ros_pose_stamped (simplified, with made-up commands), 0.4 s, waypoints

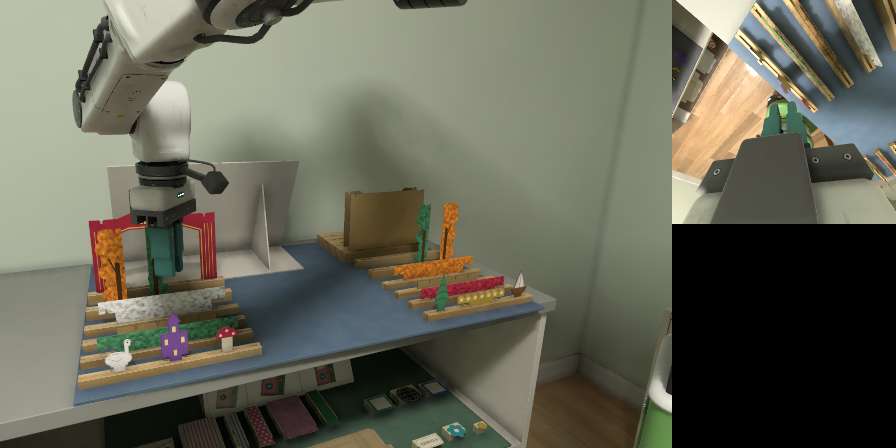R 584 266 177, 0 0 -100, 47 -88 0, 12. Base. Camera -15 637 427, 59 -76 -26, -78 -62 3
pose: {position: {x: 0.5843, y: 0.2660, z: 0.1771}, orientation: {x: -0.970, y: -0.242, z: 0.000, w: 0.001}}
gripper: {position: 0.0117}
base: {forward: 0.0000, left: 0.0000, turn_left: 0.000}

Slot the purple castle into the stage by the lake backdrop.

pose: {position: {x: 0.5838, y: 0.2649, z: 0.1395}, orientation: {x: -0.892, y: -0.453, z: 0.001, w: 0.001}}
base: {forward: -0.0001, left: 0.0001, turn_left: 0.000}
